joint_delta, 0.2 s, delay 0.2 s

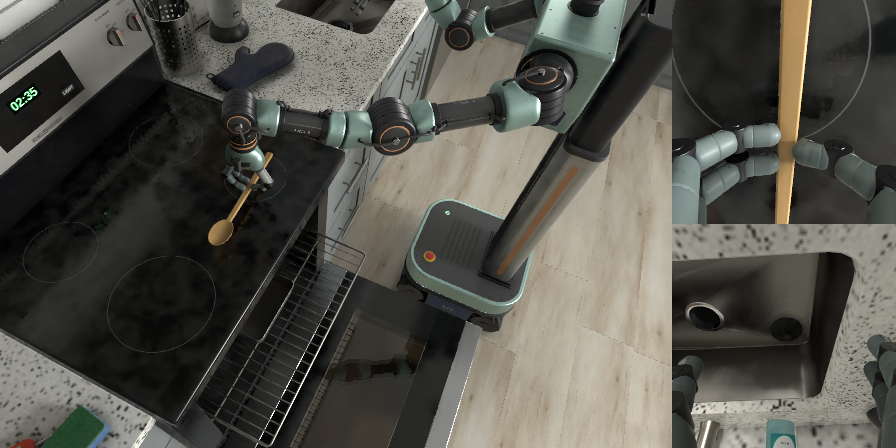R joints 46 0 93 0 -113 -90, 659 -238 990, 44 0 -90, 0 100 0, 126, tips 0 -75 146, 12 74 147, -12 74 147. L joints 72 34 30 9 -103 -25, 609 583 945, 1 3 -100, -100 -8 -1, 8, tips 0 15 129, 12 -10 130, -12 -10 130. Torso joints 636. Camera 167 1137 1834, 20 -52 -83, -90 -42 5

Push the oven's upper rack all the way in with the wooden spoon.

R500500499500501500500 L429600607542423379492t500484490i500513493m500513492
